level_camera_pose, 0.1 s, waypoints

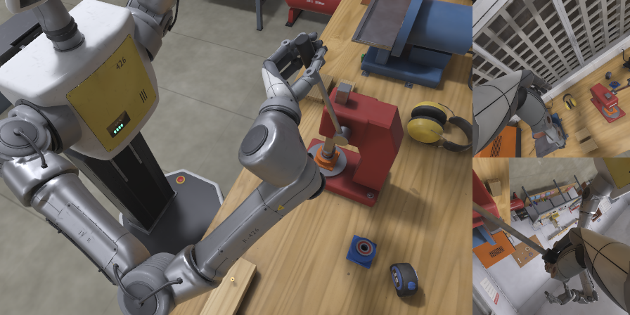R 110 389 470, 74 -25 63, -56 30 77, 0, tips 18 46 131, 24 58 134, 6 51 131, -11 55 130. L 195 165 721, 0 100 0, -88 0 47, 104, tips 9 10 133, 25 -112 135, 6 -113 135, -11 -113 131. Camera 1714, -8 84 54, 100 9 0
R527597367574475563444530577000t500500500i500500500m500500500r500500500 L549541430500600500412500547104t500500500i500500500m500500500r500500500

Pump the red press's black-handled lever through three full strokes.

R520602372570470565449544574000t503530484i497480491m500496498r500496498
